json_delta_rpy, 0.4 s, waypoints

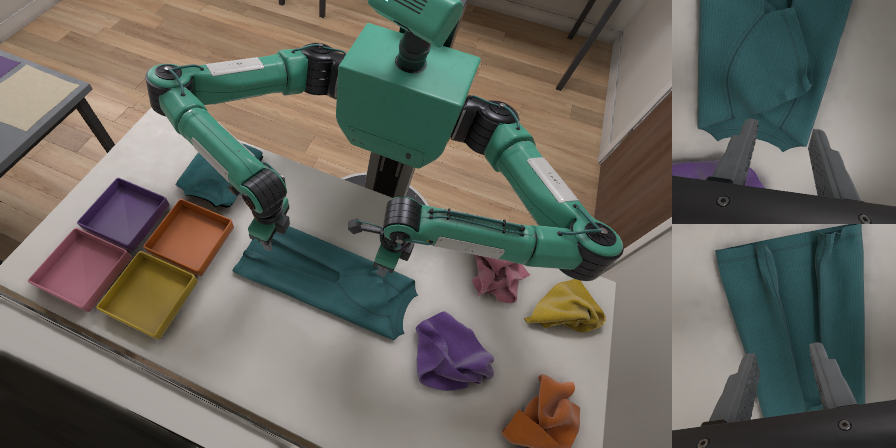R 548 -146 160, 0 -2 -100, -100 -1 1, 44. L 493 134 160, 0 -1 -100, -100 -2 0, 44. Base. Camera 931 155 1049, -47 -17 -86, -40 91 4

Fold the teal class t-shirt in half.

{"right": {"position": {"x": -2.9, "y": -7.4, "z": 1.2}, "rotation": {"roll": 0.4, "pitch": -0.3, "yaw": -0.1}}, "left": {"position": {"x": -3.5, "y": -7.8, "z": 3.6}, "rotation": {"roll": 0.4, "pitch": -0.3, "yaw": -0.1}}, "base": {"forward": -0.7, "left": -1.4, "turn_left": -0.1}}
